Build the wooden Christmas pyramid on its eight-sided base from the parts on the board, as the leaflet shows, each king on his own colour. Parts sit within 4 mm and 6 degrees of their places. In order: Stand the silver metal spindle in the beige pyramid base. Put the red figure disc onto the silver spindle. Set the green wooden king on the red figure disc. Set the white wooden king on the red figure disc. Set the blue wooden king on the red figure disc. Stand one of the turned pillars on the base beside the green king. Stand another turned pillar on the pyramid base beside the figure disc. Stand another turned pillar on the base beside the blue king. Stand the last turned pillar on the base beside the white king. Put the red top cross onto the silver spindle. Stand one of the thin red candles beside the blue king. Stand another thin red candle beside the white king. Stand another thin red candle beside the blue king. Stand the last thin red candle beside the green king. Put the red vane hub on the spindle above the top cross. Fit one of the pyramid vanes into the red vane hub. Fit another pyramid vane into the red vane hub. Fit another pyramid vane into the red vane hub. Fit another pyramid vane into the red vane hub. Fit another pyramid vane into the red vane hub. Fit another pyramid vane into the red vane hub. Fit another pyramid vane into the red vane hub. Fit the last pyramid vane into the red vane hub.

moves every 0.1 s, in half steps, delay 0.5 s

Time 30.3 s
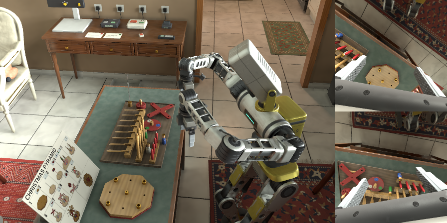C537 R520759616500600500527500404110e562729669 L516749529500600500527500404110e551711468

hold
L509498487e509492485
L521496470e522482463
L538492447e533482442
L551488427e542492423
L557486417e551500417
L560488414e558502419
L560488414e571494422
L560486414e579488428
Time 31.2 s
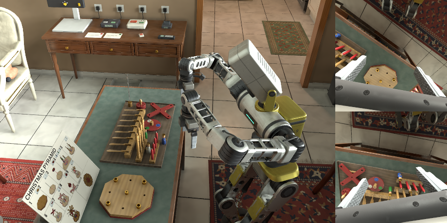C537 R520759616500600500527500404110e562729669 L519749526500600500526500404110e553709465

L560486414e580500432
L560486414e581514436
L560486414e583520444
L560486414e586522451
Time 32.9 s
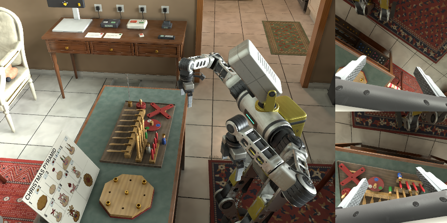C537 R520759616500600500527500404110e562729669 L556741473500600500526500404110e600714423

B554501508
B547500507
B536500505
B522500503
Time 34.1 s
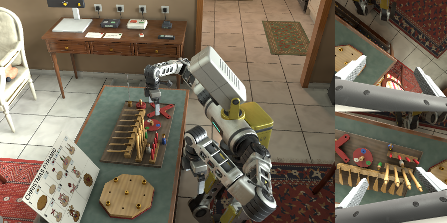C537 R477759600500600500531500405110e518729655 L519741458500600500530500405110e565714410

R482516542498510509486
R472526567495516514500
R462532586495520520489
R457536598496524524500
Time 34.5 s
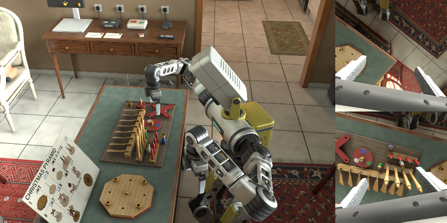C537 R478759600500600500531500405110e518729655 L520741459500600500530500405110e565714410

R456538602498526523490
R457538604500526523500
R457536606500524525489
R455536607500524525500
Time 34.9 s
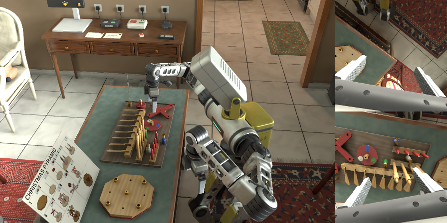C537 R474763608494600498524500403096e524737657 L520741459500600500530500405110e565714410

R455536607502524524490
R455536607504526524500e526522495
R455536607505526526489e517524494
R455536607506524525500e511522493
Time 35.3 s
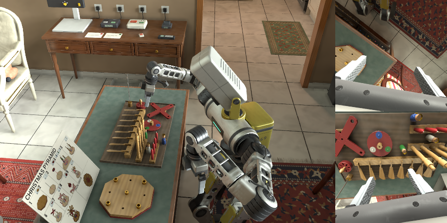C537 R465771631477597498505499400075e537750658 L520741459500600500530500405110e565714410

R455534607506524525490e501512496
R455536607506526523500e495508497
R456536602508524523495e485506498
R452542587507518519500e473498499
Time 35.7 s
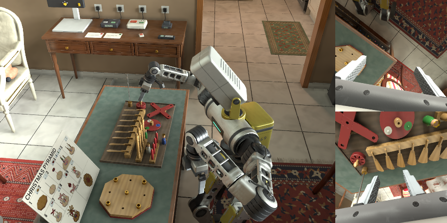C537 R454780657459591506484500401043e544755658 L520741459500600500530500405110e565714410

R451548566505512513500e463488501
R457544542504508507500e463486501
R467534523e469486500
R480516509e481492499
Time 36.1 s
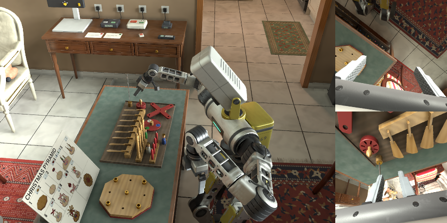C537 R446787678447583517469499405033e545758657 L520741459500600500530500405110e565714410

hold
R498498500
hold
R498502500
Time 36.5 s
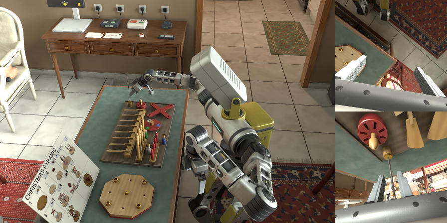C537 R436799693442577526459500409028e538757657 L520741459500600500530500405110e565714410

R494510501
R489518505500500502500
R487520507e483464506
R487518507e478440510
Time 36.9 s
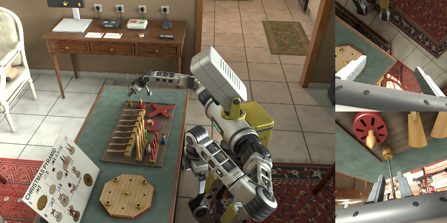C537 R435800694442577526459500409028e535756656 L520741459500600500530500405110e565714410

R493510504e481456507
R496504501e492490500
Re498502499
R500500500500500500472
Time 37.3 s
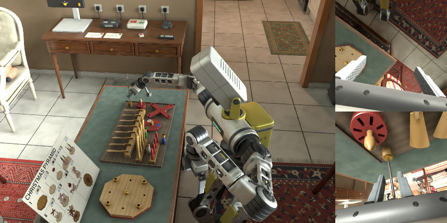C537 R433803695441576526459499409028e534755656 L520741459500600500530500405110e565714410

hold
hold
hold
hold
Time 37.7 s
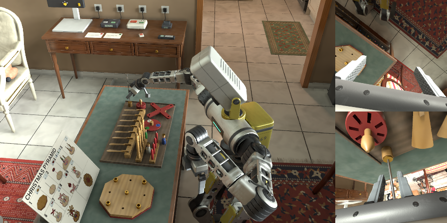C537 R432805696441576526459500409028e530747658 L520741459500600500530500405110e565714410

hold
R500478500
R500454498e509490504
R500440485500496500500e514484507
R501440465500490500500e518496506
R503456425500480500500
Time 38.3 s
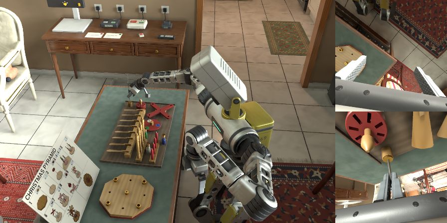C537 R432805696441576527459500409005e530747658 L520741459500600500530500405110e565714410

R504478394500472500500
R506490379500468500500
R505492375500468500500e521512501
R507492374500468500500e510510499
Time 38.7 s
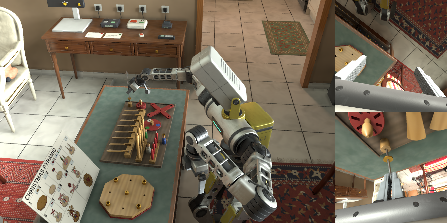C537 R432797695441576526460500409005e532745658 L520741459500600500530500405110e565714410

R507492374498466499500e504506499
R507492374498466499500e494498500
R506492372500466500500e490492501
R506492372500466500500e482488501
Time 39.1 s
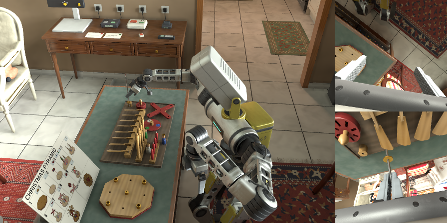C537 R432790674437576515478500403005e539747659 L520741459500600500530500405110e565714410

R507490374498466500500
R509492376498466499500
R509492376500466498500
R509490376500468500500
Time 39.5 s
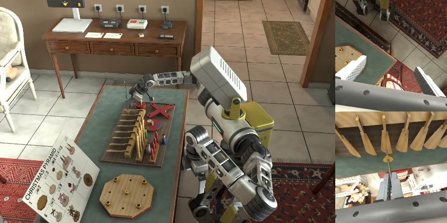C537 R434788643436577497505501400005e540748659 L520741459500600500530500405110e565714410

R509490376500468500500
R509490376498466500500
R510490378498466500500
R512490377500468500500
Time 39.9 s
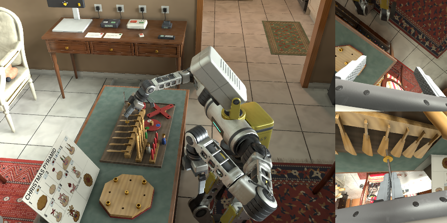C537 R435786619438577483527500404005e535744659 L520741459500600500530500405110e565714410

R512490377500468500500
R510490378498468500500
R510490380498468500500
R512490379500466500500
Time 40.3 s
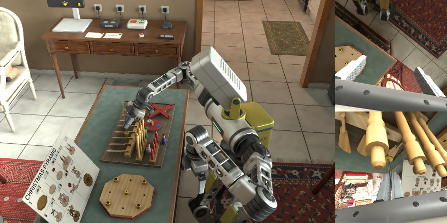C537 R438784588445577466553500415005e522736656 L520741459500600500530500405110e565714410

R512490379500466500500e429466425
R510490380498468500500e433470416
R510490380498468500500e441478416
R512494379500466500500
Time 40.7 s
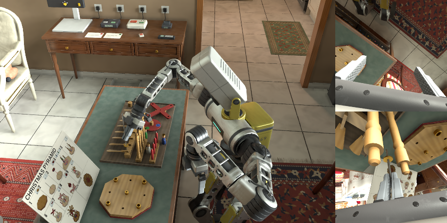C537 R440782561455577454572500431005e505727647 L520741459500600500530500405110e565714410

R512502385500468500500
R510530409498474500500
R507556438498480500500
R503560470500488502500
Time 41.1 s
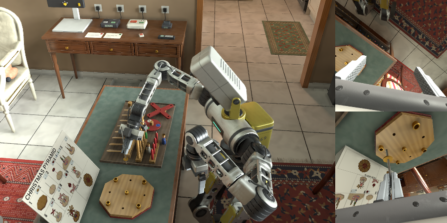C537 R442780534469577444587500451005e489720631 L520741459500600500530500405110e565714410

R499550494500496502500e492520486
R499528502e497510497
Re500502498
hold
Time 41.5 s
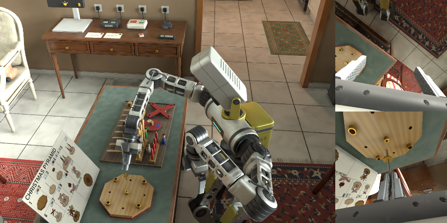C537 R445784511482577438596499472005e478721612 L520741459500600500530500405110e565714410

hold
hold
hold
R495510495
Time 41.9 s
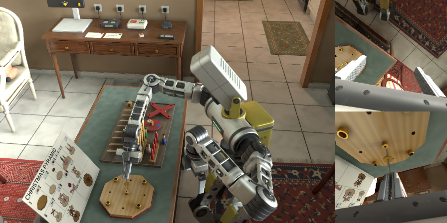C537 R445793508484576438597500475005e476727607 L520741459500600500530500405110e565713410

R491520490
R494520491
R497516497
R500512500
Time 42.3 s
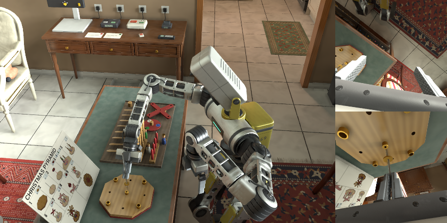C537 R445793509484577438597500475005e476726607 L520741459500600500530500405110e565714410

R500510500
R500506500
hold
hold
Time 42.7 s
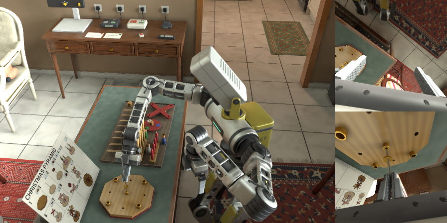C537 R444796507484577438597500475005e475729605 L520741459500600500530500405110e565714410

R500514500
R500526500
R500532500
R500528500
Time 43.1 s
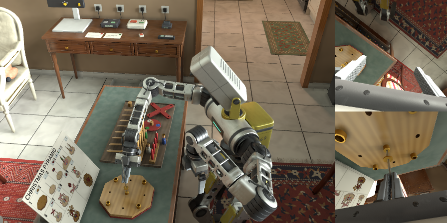C537 R444798507484577438597500475005e475730605 L520741459500600500530500405110e565714410

R500516500
R498504500
Re500498498
hold
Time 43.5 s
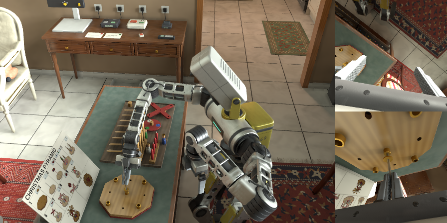C537 R444802507484577438597500475005e475731604 L520741459500600500530500405110e565714410

hold
R500504500500500500521
hold
hold
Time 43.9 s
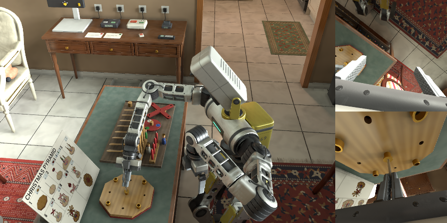C537 R444805507484577438597500475005e474733604 L520741459500600500530500405110e565714410

hold
R500498500
hold
hold
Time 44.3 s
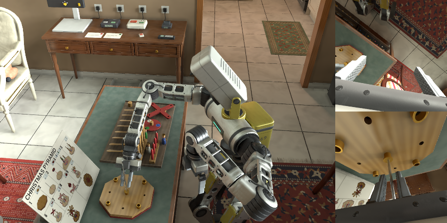C537 R444805507484576438597500475023e474733603 L520741459500600500530500405110e565714410

hold
R503482514
R507462527
R509442535e516464545
R509426535e517462543
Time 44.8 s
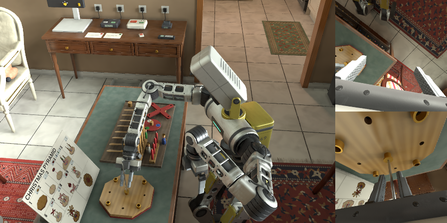C537 R444805507484576438597500475026e474733603 L520741459500600500530500405110e565714410

R506404523e518460537
R506392517500498500503e518456530
R522412544e530468552
R539442579500500500505e549484585
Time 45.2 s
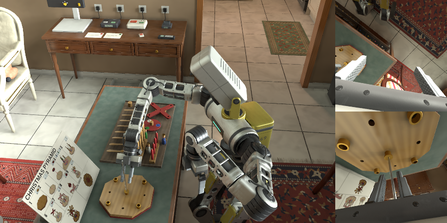C537 R445800511484576438597500475026e476731607 L520741459500600500530500405110e565714410

R546478600e563504599
R550506607
R552522606
R553528608500500500505
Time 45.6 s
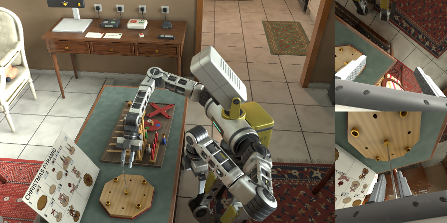C537 R447779517484576437597500475029e480722616 L520741459500600500530500405110e565714410

R551530609
R549530609
R545530610501498498500
R540530614
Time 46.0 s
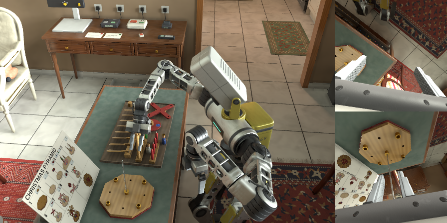C537 R457775539484576437597500475031e493722636 L520741459500600500530500405110e565714410

R532528616e622550524
R526530617502500500503e613542512
R518530617e591532501
R511532621e573528496
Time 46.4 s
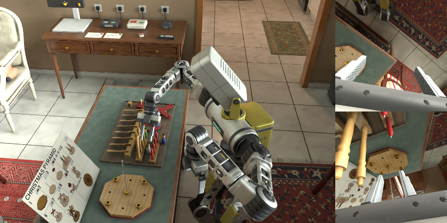C537 R467780559483576437597501475036e516733654 L520741459500600500530500405110e565714410

R502530621
R498530622
R495528623
R494528621e506506499
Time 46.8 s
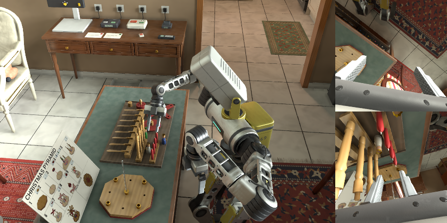C537 R475787588484576437597500475039e543743660 L520741459500600500530500405110e565714410

R494530621e494506500
R494532619e478504502
R489544602
R489556577
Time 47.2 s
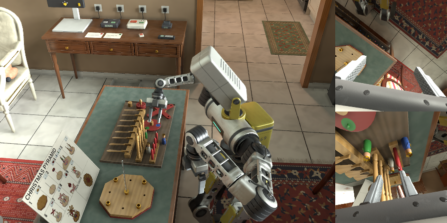C537 R475793614484576437597500476039e555747659 L520741459500600500530500405110e565714410

R488554534
R491544496
R495526489
R499508496
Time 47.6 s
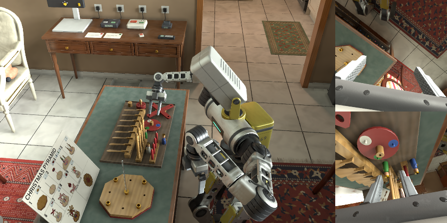C537 R474799639484576437597500476039e554748659 L520741459500600500530500405110e565714410

hold
hold
R496510493
R494522483
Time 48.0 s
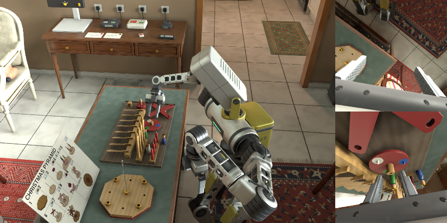C537 R472809644484576437597500476039e548749659 L520741459500600500530500405110e565714410

R493526479
R493524481
R494522483
R496518485
hold
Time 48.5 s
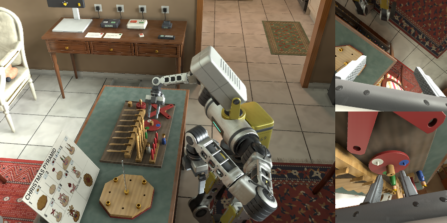C537 R472810644484576438597500475039e547749659 L520741459500600500530500405110e565714410

R500502498
hold
R500500500500500500461
hold
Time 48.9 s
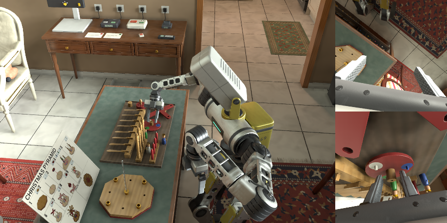C537 R470815640484576438597500475039e545749659 L520741459500600500530500405110e565714410

hold
hold
hold
hold
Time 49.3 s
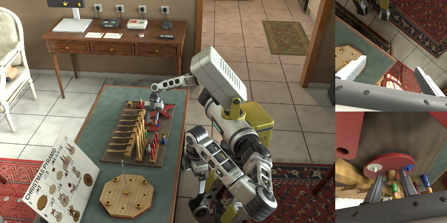C537 R470817638484576438597500475039e545749659 L520741459500600500530500405110e565714410

R500476500
R500450500
R500420500
R500396500e523494500
R502382500e515498500
R501378496
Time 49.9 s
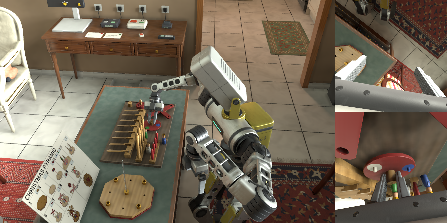C537 R470817638484576438597500475021e545749659 L520741459500600500530500405110e565714410

R499380482
R495384464
R488400437
R481420412
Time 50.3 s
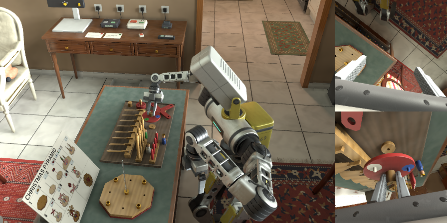C537 R470797638484577438597500475021e549747659 L520741459500600500530500405110e565714410

R478444392e461492500
R476462384
R475472380
R477480378498498500500
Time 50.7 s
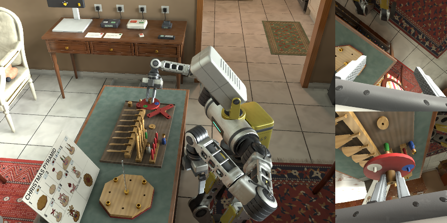C537 R470774635484577438597500475021e549745660 L520741459500600500530500405110e565714410

R475482378
R475482378
R475480378
R475480378
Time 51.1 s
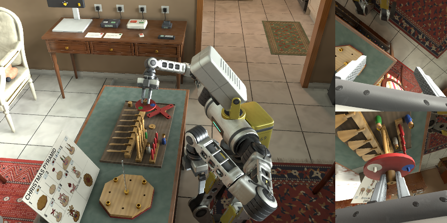C537 R464760609484577438597500475021e541742660 L520741459500600500530500405110e565714410

R475482378500500500500
R475482378500498500500e409458445
R473480379e413452434
R473480379e419452426
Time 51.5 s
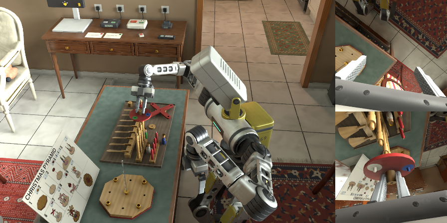C537 R460756586485577438597500476021e526735658 L520741459500600500530500405110e565714410

R472480377
R472482377
R473482379
R473482379e449468398
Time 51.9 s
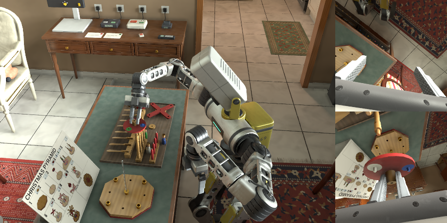C537 R454752556486577438597500477021e506726648 L520741459500600500530500405110e565714410

R473484381e458470393
R473490389499500502500e465484397
R481512424e478498431
R489532464e487510466
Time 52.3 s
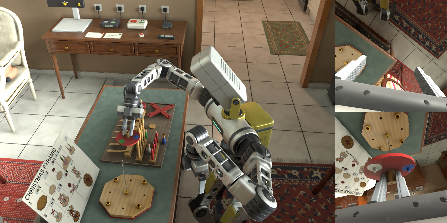C537 R449747529486577438597499478021e489717630 L520741459500600500530500405110e565714410

R493526489498500500500e496508493
Re500502500
hold
hold
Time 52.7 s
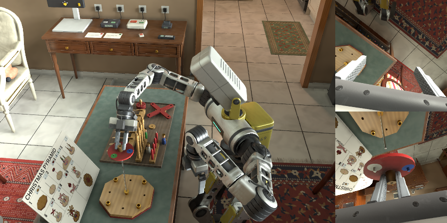C537 R444745504486577438598500478021e479711607 L520741458500600500530500405110e565714410

R502514514
R503528526
R506538530
R505538528500498500500
R502532516
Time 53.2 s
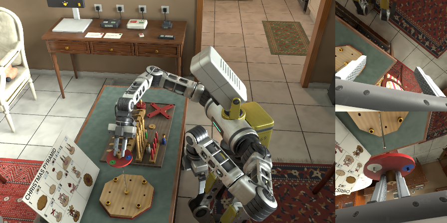C537 R443749501486576437598500478021e477712603 L520741459500600500530500405110e565714410

R501522504
R502516500
R500514500
hold
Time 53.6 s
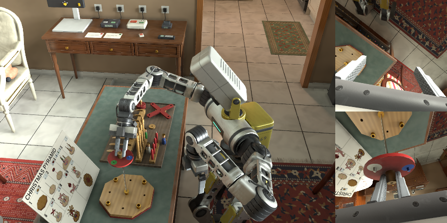C537 R443754506486576437598500478021e478715607 L520741459500600500530500405110e565714410

hold
hold
hold
hold
